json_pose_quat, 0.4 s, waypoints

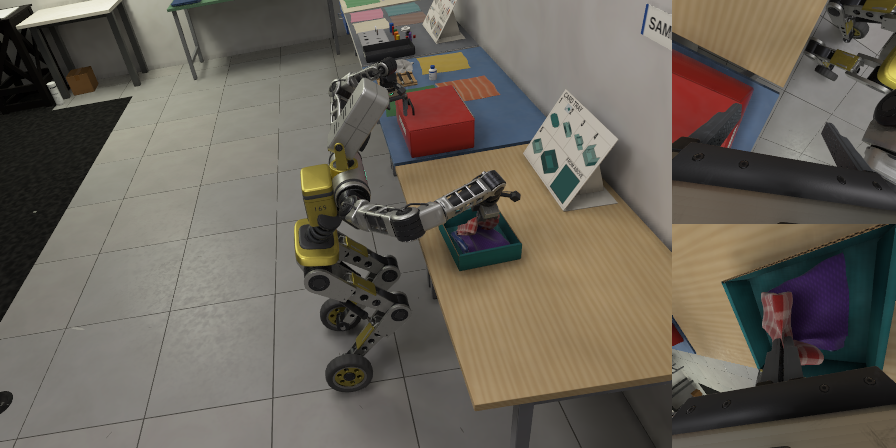R 451 -281 919, -2 43 -90, 4 -90 -44, 3. L 269 307 1041, 0 0 -100, -97 -23 0, 110. Base. Camera 10 -1656 2006, -2 80 -59, 98 -9 -15
{"right": {"position": [0.451, -0.281, 0.919], "rotation": [0.223, -0.975, -0.022, 0.007], "gripper": 0.003}, "left": {"position": [0.269, 0.307, 1.041], "rotation": [0.003, 0.784, -0.621, 0.000], "gripper": 0.110}, "base": [0.000, 0.000, 0.000]}

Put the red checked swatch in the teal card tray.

{"right": {"position": [0.453, -0.324, 0.878], "rotation": [0.238, -0.971, -0.023, 0.007], "gripper": 0.000}}
